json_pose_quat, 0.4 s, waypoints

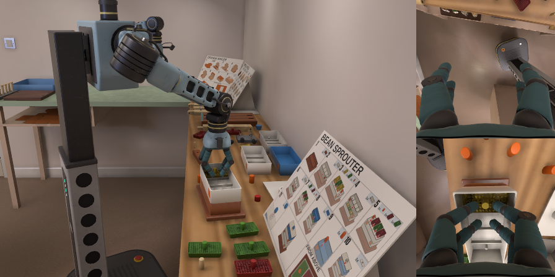R 243 -445 89, 0 0 -100, 94 -33 0, 23, tips 19 -20 131, 19 20 131, -19 15 131, -19 -15 131. L 342 309 302, 0 0 -100, -34 -94 0, 112, tips 19 66 131, 19 -66 131, -19 -66 131, -19 66 131. Base. Camera -278 -1313 543, 46 82 -32, 87 -49 1
{"right": {"position": [0.243, -0.445, 0.089], "rotation": [0.002, -0.817, -0.577, 0.002], "gripper": 0.023, "thumb": [0.019, -0.020, 0.131], "index": [0.019, 0.020, 0.131], "middle": [-0.019, 0.015, 0.131], "ring": [-0.019, -0.015, 0.131]}, "left": {"position": [0.342, 0.309, 0.302], "rotation": [0.002, -0.985, 0.173, -0.001], "gripper": 0.112, "thumb": [0.019, 0.066, 0.131], "index": [0.019, -0.066, 0.131], "middle": [-0.019, -0.066, 0.131], "ring": [-0.019, 0.066, 0.131]}, "base": [0.000, 0.000, 0.000]}

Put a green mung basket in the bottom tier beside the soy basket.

{"right": {"position": [0.233, -0.484, 0.129], "rotation": [-0.002, -0.817, -0.577, 0.004], "gripper": 0.022, "thumb": [0.019, -0.019, 0.131], "index": [0.019, 0.019, 0.131], "middle": [-0.019, 0.018, 0.131], "ring": [-0.019, -0.019, 0.131]}, "left": {"rotation": [0.001, -0.985, 0.173, -0.001]}}
